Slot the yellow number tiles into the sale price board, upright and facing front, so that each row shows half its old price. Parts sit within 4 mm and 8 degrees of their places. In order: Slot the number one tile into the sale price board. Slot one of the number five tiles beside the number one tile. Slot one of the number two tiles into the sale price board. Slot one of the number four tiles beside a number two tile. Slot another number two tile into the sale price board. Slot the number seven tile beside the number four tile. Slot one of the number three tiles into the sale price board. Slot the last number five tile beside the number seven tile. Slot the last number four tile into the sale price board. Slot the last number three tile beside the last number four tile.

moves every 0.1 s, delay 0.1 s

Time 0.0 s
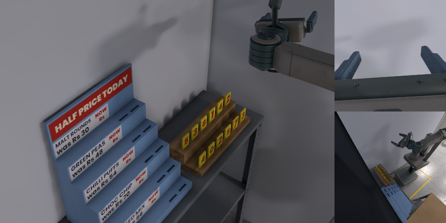C540 R583638512547509588586473456110e622630403

hold
R501500500
R503499500499500499500
R506498500498500497500
R511497500496500495500e508497499
R516496500495500493500e511497498
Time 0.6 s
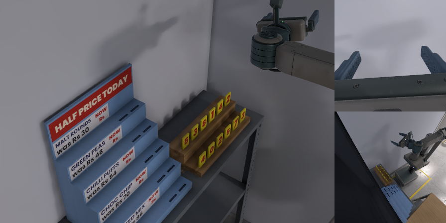C540 R584637512548510587585470457110e623630403

R520496500493501490500e514495499
R524497501491501488500e517494501
R528498503488500486500e521493502
R531501504486500485500
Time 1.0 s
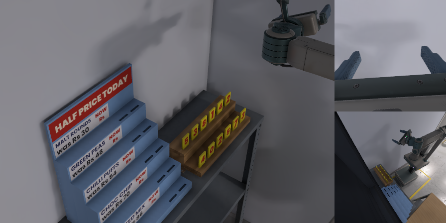C540 R592636512550512586579454461110e628628402

R534503505485500483500
R535507507483499481500e525492507
R535510508481498479500e527491510
R533512510480497478500e526491513
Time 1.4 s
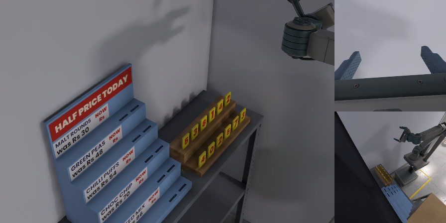C540 R606637514552519583565428475110e638625404

R528510513483495477500e524493513
R520505515489492476500e523495511
R511498516496488475500e523496509
R502494516500486475500e522497508
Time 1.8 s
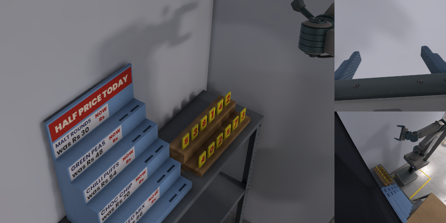C540 R616641519551519584539408497110e649622408

R496494515501484475500e521497508
R491497515501484474500e520498509
R487501513501483474500e519498511
R483505511501483474500e518498512
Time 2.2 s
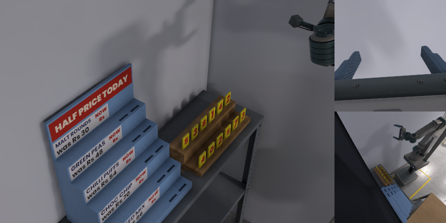C540 R614639525536502593504400501110e657621412

R480508508501484475500e516498512
R479511506501484476500e513499512
R477514504501485477500e512499511
R478515502501485478500e511499511
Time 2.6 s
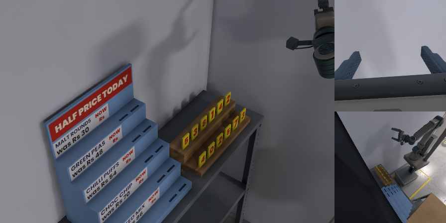C540 R606642528513493599469405497110e664620417

R478516500501486480500e509499511
R480517498501488482500e508499510
R482516497501489484500e506500509
R484515497501491487500e505500508
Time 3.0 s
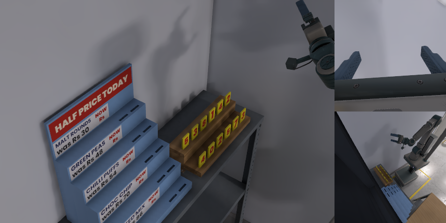C540 R598649528492491599445417488110e667620421

R488512497500492489500e504500506
R491510497500494492500e503500504
R494506497500496495500e502500503
R496503498500498497500
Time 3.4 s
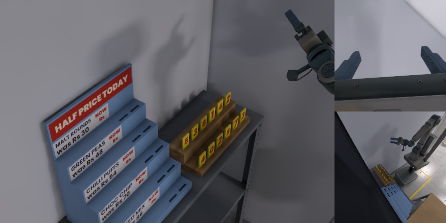C540 R593654527481492598436426482110e669620424

R498501500
hold
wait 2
R500501502501500499500
R498503505501500496500
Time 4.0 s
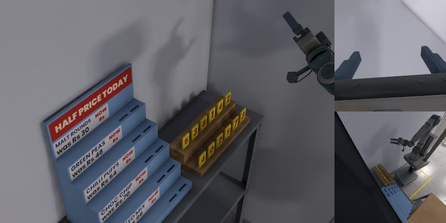C540 R592654527480493598434427481110e669620424

R495506509502500492500
R491508512503499488500e488497514
R489511516504499485500e485497518
R486514518505498481500e480497521
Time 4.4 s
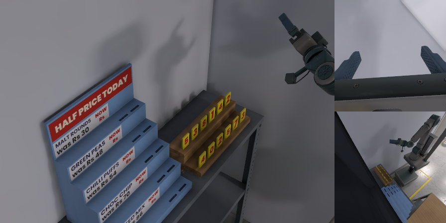C540 R590656530479492597428434479110e666619427

R484518521506498477500e475498522
R481521522508498474500e470499524
R479525523509497471500
R476529523511496467500
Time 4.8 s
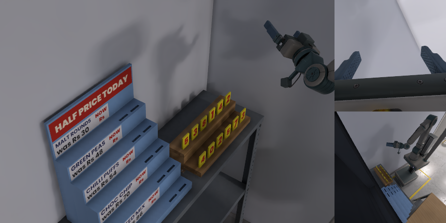C540 R584663538474492596412461473110e656618436

R475532522513495464500
R473536520514494461500e454508523
R472539518516493459500e449511518
R469540513518491457500e446515515
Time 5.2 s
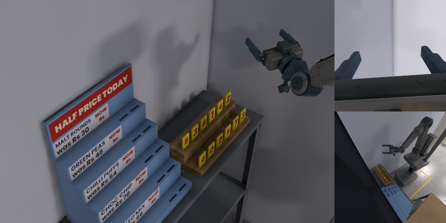C540 R575676548464492593407513465110e640620447

R471544512520490455500e446519513
R472544509522489454500e446523509
R472545504524487453500e445526504
R474545500525485453500e446529500
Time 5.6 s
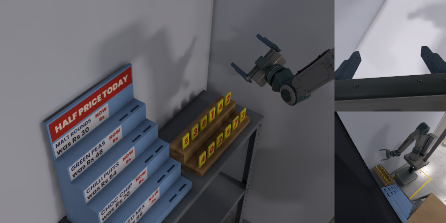C540 R563693553447496585441573466110e618627452

R477545497525484453500e448531495
R480544495526483454500e451534491
R482541492526481455500e454536488
R485538491526480457500e458537485
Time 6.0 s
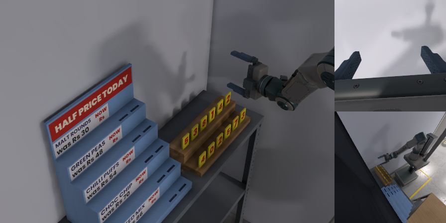C540 R553712552431510572506599492110e597640451

R489534490526480459500e462537482
R492531489525480461500e466537481
R494527489523481464500e470535480
R496523490521481467500e474534480
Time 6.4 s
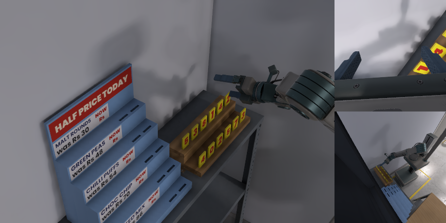C540 R548726548425531558557575534110e581655444

R498519490520482469500e479532480
R500516491518484472500e483529481
R500511492515486476500e486526481
R501509494513488480500e489522485
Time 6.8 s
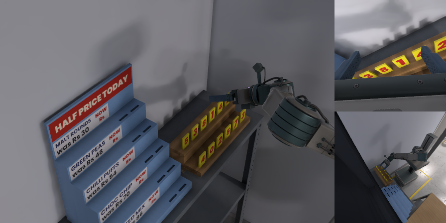C540 R547734544429549550568531566110e572668436

R501506495510490484500e492518488
R501504496508492488500e495513491
R501502497505495492500e496511493
R500501498503497496500
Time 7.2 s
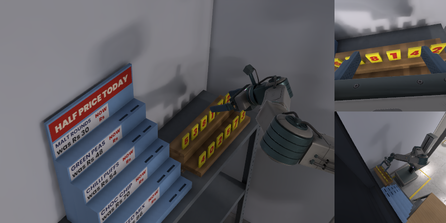C540 R547737542435559548562504579110e568675431

hold
R500501500
hold
hold
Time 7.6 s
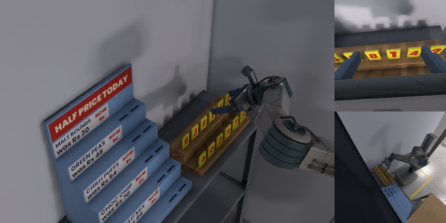C540 R547737541436560548560500580110e567677430

R499504502500500500460
R497508504500500500460
R495511505500500499460
R495511505500501499476
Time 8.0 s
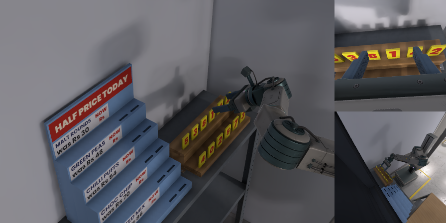C540 R547739542436560548560500580070e567678431

R496511505
R496512505
R495512506
R495512505
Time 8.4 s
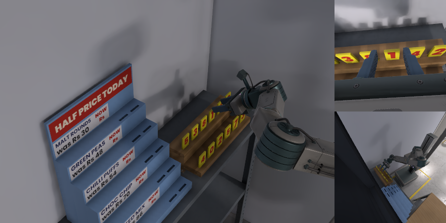C540 R545744544437560548560500580046e566682433

R495511505
R495511505
R494514506
R493517506
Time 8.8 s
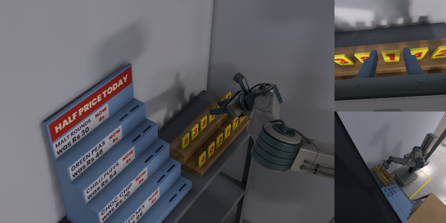C540 R543748546437560548560500580046e564685435

R492516506
R494514505
R496509503
hold
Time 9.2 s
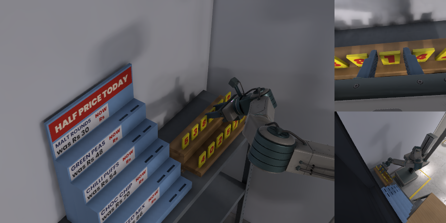C540 R540755549437560548560500580046e563690438

hold
R500500500499500500460
R500500500499500500460
R500500500500500500460
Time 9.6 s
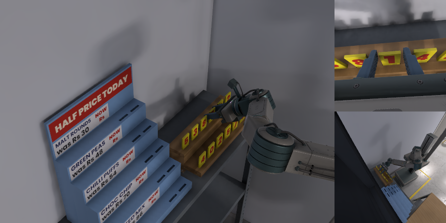C540 R539756549437560548560500580046e563690438

R501499500500500500490
R500500500500500500490
R500500500500500500490
R500500500
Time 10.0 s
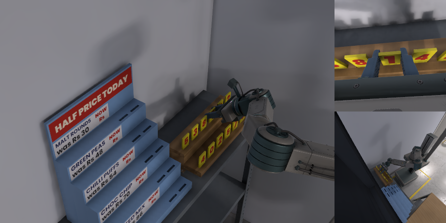C540 R539756549437561548560500580035e563690438

hold
hold
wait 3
R500493500
R500483500
